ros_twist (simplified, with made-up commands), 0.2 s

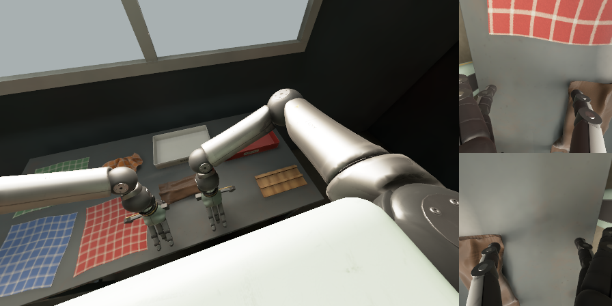R 353 -23 857, -3 0 -100, -100 1 3, 126, tips 0 -71 147, 23 103 129, 0 74 147, -23 102 130. L 354 191 857, -3 -1 -100, 100 0 -3, 126, tips 0 71 146, 23 -103 129, 0 -74 146, -23 -103 129. Base. Head -18 54. Camera 125 -21 1545, 56 -18 -81, -31 -95 0

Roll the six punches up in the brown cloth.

right_twist: {linear: {x: 0.120, y: -0.003, z: 0.041}, angular: {x: -0.01, y: -0.05, z: 0.01}}
right_gripper: {position: 0.126}
right_thumb: {thumb_x: 0.000, thumb_y: -0.025, thumb_z: -0.012}
right_index: {index_x: 0.000, index_y: 0.000, index_z: 0.000}
right_middle: {middle_x: 0.000, middle_y: 0.000, middle_z: 0.000}
right_ring: {ring_x: 0.000, ring_y: 0.000, ring_z: 0.000}
left_twist: {linear: {x: 0.122, y: 0.002, z: 0.039}, angular: {x: 0.02, y: -0.06, z: 0.00}}
left_gripper: {position: 0.126}
left_thumb: {thumb_x: 0.000, thumb_y: 0.025, thumb_z: -0.005}
left_index: {index_x: 0.000, index_y: 0.000, index_z: 0.000}
left_middle: {middle_x: 0.000, middle_y: 0.000, middle_z: 0.000}
left_ring: {ring_x: 0.000, ring_y: 0.000, ring_z: 0.000}
cmd_vel: {linear: {x: 0.000, y: 0.000}, angular: {z: 0.00}}
head: {pan: 0.00, tilt: 0.00}
